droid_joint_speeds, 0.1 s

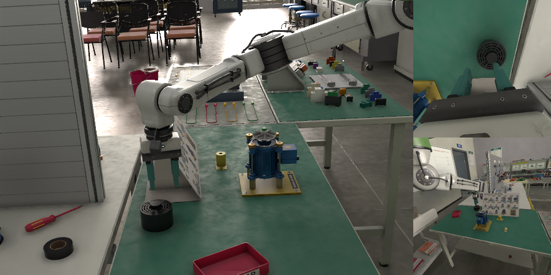R joints 27 70 -92 73 72 -83 128, 950 46 846, -1 0 -100, 99 16 -1, 49. Torso joints 449. Base. Camera 839 1113 1369, 0 -93 -36, -100 2 -5

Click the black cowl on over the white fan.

[-0.33, 0.02, 0.01, -0.57, 0.11, 0.15, -0.23, 0.48, 0.001, 0.000, 0.000, 0.00]
